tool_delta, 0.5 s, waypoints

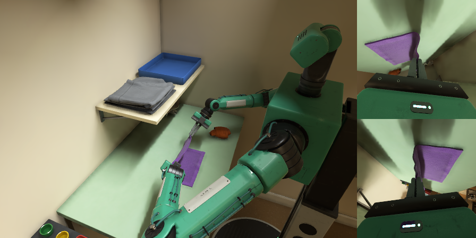R 91 826 1061, -57 68 -46, 82 46 -34, 2. L -16 859 819, -5 63 77, -82 -46 33, 3. Base. Camera 953, 1 56 83, 100 -2 0

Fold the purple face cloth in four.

R500543498505505497498 L496465496500500500497 B500500500
